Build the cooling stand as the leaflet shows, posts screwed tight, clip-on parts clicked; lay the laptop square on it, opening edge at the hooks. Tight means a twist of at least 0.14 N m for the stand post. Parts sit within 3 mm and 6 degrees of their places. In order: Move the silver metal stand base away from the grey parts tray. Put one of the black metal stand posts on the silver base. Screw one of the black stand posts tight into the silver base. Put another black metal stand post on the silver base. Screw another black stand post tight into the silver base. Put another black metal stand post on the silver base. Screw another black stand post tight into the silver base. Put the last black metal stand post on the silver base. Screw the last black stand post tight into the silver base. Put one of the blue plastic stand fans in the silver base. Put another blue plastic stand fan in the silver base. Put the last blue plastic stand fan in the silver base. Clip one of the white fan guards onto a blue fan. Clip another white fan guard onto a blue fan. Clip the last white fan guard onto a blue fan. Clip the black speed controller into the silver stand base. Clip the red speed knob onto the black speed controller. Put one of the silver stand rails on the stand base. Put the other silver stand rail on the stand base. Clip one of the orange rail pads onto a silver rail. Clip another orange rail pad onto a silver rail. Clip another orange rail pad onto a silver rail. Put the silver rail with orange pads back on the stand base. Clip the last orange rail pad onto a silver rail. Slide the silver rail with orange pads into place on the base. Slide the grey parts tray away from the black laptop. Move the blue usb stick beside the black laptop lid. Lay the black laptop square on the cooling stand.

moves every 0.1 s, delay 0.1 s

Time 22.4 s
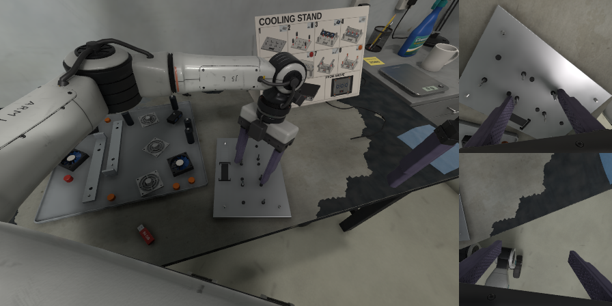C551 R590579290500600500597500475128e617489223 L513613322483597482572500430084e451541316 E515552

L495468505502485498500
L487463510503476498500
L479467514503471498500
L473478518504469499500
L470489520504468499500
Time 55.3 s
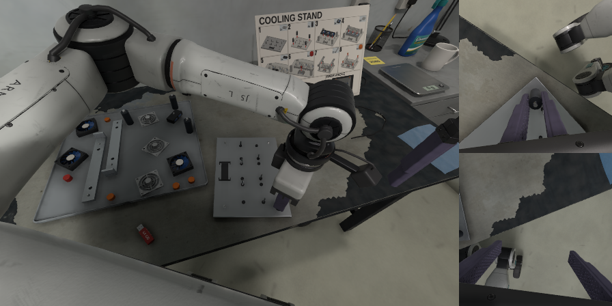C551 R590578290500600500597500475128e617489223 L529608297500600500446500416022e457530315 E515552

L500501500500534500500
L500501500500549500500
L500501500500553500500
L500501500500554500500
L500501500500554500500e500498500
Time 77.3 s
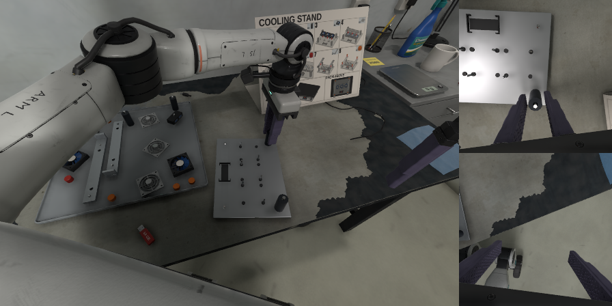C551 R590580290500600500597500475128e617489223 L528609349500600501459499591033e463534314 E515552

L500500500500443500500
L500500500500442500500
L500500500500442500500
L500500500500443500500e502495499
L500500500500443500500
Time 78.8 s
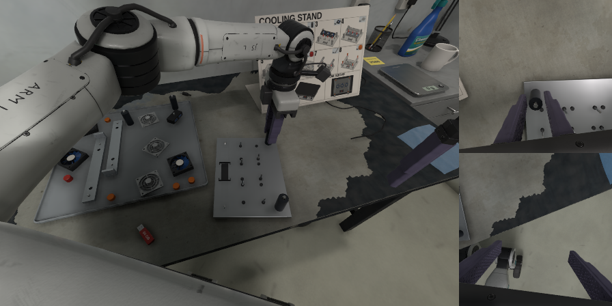C551 R590579290500600500597500475128e617489223 L529608349500600500512500401033e464530313 E515552

L500499500500500500466
hold
L500500500
hold
hold
hold
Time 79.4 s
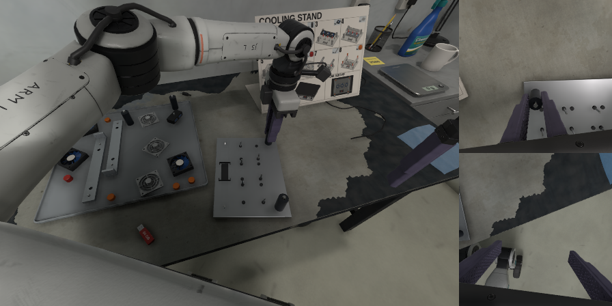C551 R590579290500600500597500475128e617489223 L529608349500600500512500401022e464530313 E515552

L499500500500513500500
L500501500500537500500
L500501500500552500500
L500501500500556500500
L500501500500557500500
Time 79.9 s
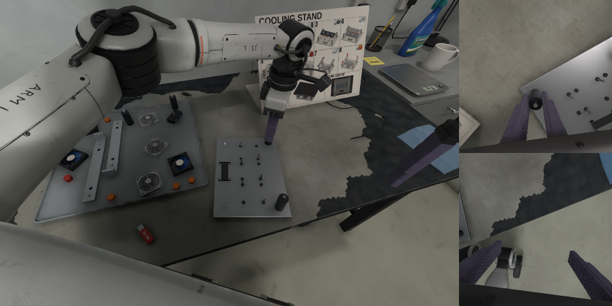C551 R590579290500600500597500475128e617489223 L529608349500600500445500416022e464531313 E515552

L499501500500557500500
L499501500500557500500
L500501500500557500500
L500501500500557500500
L500501500500557500500
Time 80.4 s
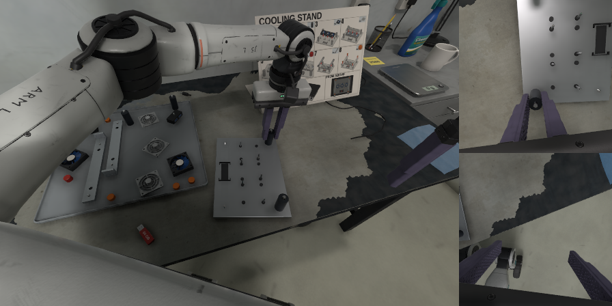C551 R590579290500600500597500475128e617489223 L529608349500600500401500511022e463532314 E515552

L500501501500557500500
L500501500500557500500
L500501500500557500500
L500501500500557500500
L500501500500557500500
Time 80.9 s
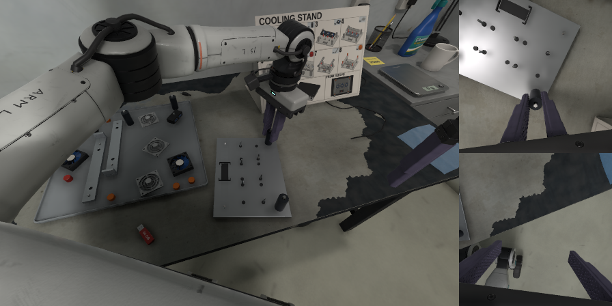C551 R590579290500600500597500475128e617489223 L529608349500600500465500594022e463533314 E515552

L500501500500558500500
L500501500500558500500
L500501500500557500500
L500501500500557500500
L500501500500557500500
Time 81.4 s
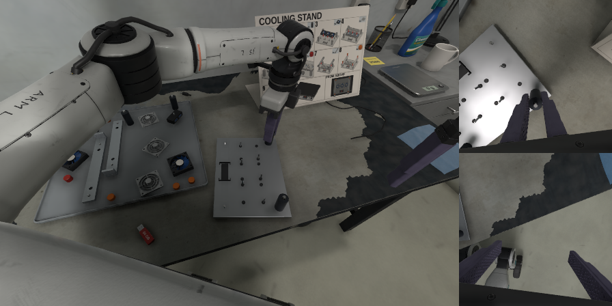C551 R590579290500600500597500475128e617489223 L529608349500600500568500573022e462534314 E515552

L500501500500557500500
L500501500500557500500
L500501500500557500500
L500501500500557500500
L500501500500557500500
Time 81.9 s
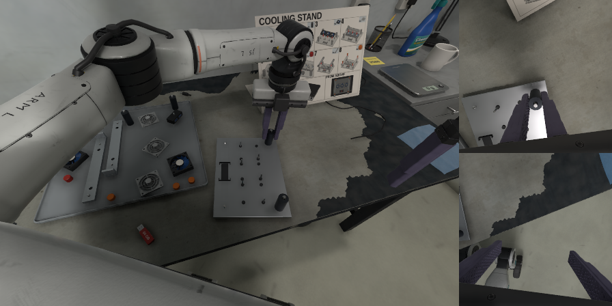C551 R590579290500600500597500475128e617489223 L529608349500600500596500472022e462535314 E515552

L500501500500557500500
L500501500500544500500
L500501500500521500500
hold
hold
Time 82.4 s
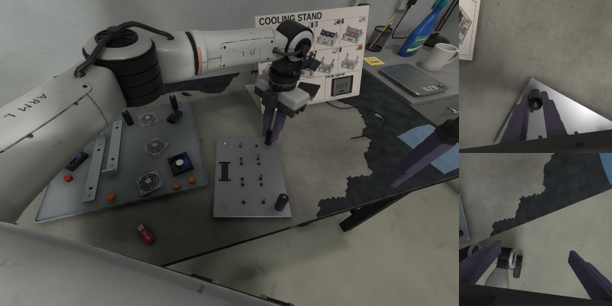C551 R590579290500600500597500475128e617489223 L529608349500600500561500421022e463536314 E515552

L499501500500500500512
hold
hold
hold
L500500501500495500500
L501499500500475500500
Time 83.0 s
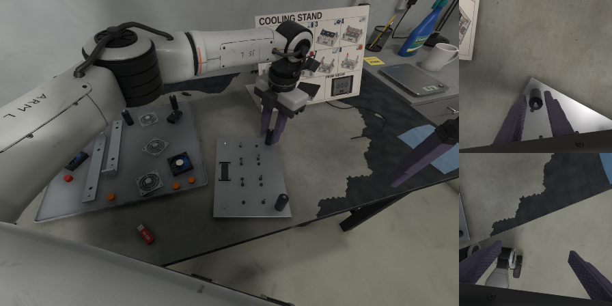C551 R590579290500600500597500475128e617489223 L528608349500600500562500421034e462536314 E515552

L501499500500453500500
L500500500500444500500
L500500500500443500500e498496501
L500500500500443499500
L500500500500443499500
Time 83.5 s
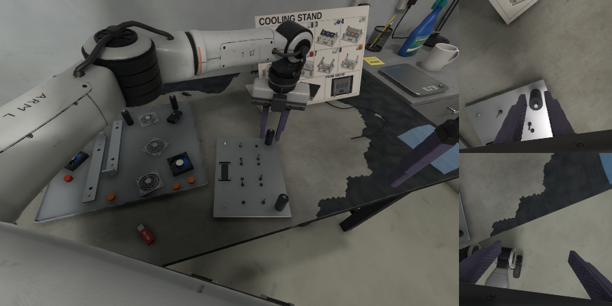C551 R590579290500600500597500475128e617489223 L529609349500600500600500502034e462535314 E515552

L500500500500443500500
L500500500500443500500
L500500500500442500500
L500500500500442500500
L500500500500443500500
